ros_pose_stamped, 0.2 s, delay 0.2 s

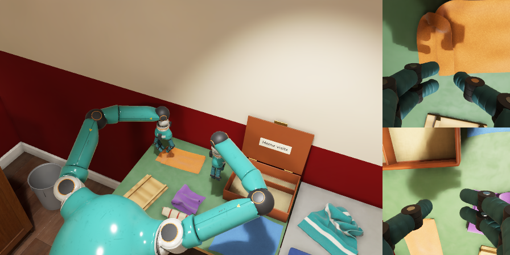R 511 -244 169, 17 0 -99, -99 4 -17, 30, tips 0 -24 146, 12 23 146, -12 23 147. L 605 91 82, 1 0 -100, 0 -100 0, 16, tips 0 17 145, 12 -16 146, -12 -16 147. Base. Camera -461 -559 1336, 68 32 -66, 43 -90 0
right_pose: {position: {x: 0.5109, y: -0.2445, z: 0.1687}, orientation: {x: -0.691, y: 0.718, z: -0.058, w: 0.061}}
right_gripper: {position: 0.0304}
right_thumb: {thumb_x: 0.0000, thumb_y: -0.0245, thumb_z: 0.1457}
right_index: {index_x: 0.0115, index_y: 0.0232, index_z: 0.1464}
right_middle: {middle_x: -0.0115, middle_y: 0.0230, middle_z: 0.1467}
left_pose: {position: {x: 0.6051, y: 0.0913, z: 0.0820}, orientation: {x: 1.000, y: 0.000, z: 0.003, w: 0.002}}
left_gripper: {position: 0.0158}
left_thumb: {thumb_x: 0.0000, thumb_y: 0.0170, thumb_z: 0.1453}
left_index: {index_x: 0.0115, index_y: -0.0159, index_z: 0.1464}
left_middle: {middle_x: -0.0115, middle_y: -0.0158, middle_z: 0.1466}
base: {forward: 0.0000, left: 0.0000, turn_left: 0.000}

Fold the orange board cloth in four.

right_pose: {position: {x: 0.5111, y: -0.2443, z: 0.1686}, orientation: {x: -0.691, y: 0.718, z: -0.058, w: 0.061}}
right_gripper: {position: 0.0302}
right_thumb: {thumb_x: 0.0000, thumb_y: -0.0242, thumb_z: 0.1456}
right_index: {index_x: 0.0115, index_y: 0.0238, index_z: 0.1463}
right_middle: {middle_x: -0.0115, middle_y: 0.0232, middle_z: 0.1467}
left_pose: {position: {x: 0.6057, y: 0.0859, z: 0.0661}, orientation: {x: 1.000, y: 0.004, z: 0.002, w: 0.002}}
left_gripper: {position: 0.0163}
left_thumb: {thumb_x: 0.0000, thumb_y: 0.0168, thumb_z: 0.1451}
left_index: {index_x: 0.0115, index_y: -0.0153, index_z: 0.1463}
left_middle: {middle_x: -0.0115, middle_y: -0.0158, middle_z: 0.1461}
base: {forward: -0.0001, left: -0.0001, turn_left: 0.000}
